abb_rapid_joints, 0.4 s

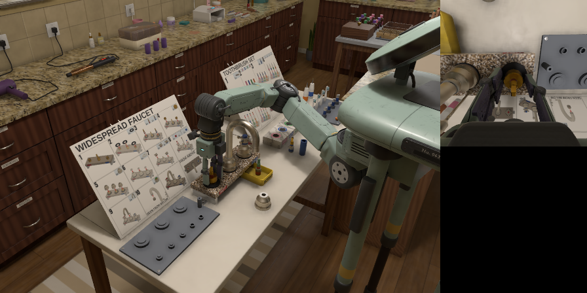R joints 13 105 -72 108 -69 101 86, 541 307 939, -1 0 -100, -24 97 0, 44. Torso joints 579. Base. Camera -210 918 1664, 64 -55 -54, -65 -76 0
MoveAbsJ [13.1,105.4,-72.4,108.4,-69.1,101.0,86.0], vmax, fine, tool0;
g_MoveTo 44.2;
Set_torso [579.4];
Set_base [0.0,0.0,0.0];

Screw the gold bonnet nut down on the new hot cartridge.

MoveAbsJ [13.0,105.0,-72.2,108.7,-69.6,101.2,36.7], vmax, fine, tool0;
